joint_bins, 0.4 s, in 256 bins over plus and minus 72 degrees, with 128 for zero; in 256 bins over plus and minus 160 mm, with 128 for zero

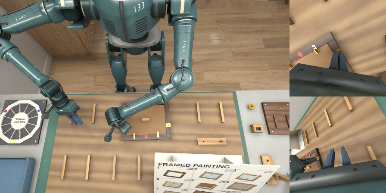R joints 94 70 -121 117 -123 32 79, 470 -256 105, 52 31 -80, -13 -89 -43, 20. L joints 71 2 -89 68 72 -83 -153, 479 -46 51, 0 0 -100, -64 -77 0, 3. Torso joints 427. Base. Camera 642 111 923, -35 -5 -94, -1 100 -5

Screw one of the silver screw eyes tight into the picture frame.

128 128 128 128 128 128 128 47 128 128 128 129 128 128 121 67 128 128 128 128
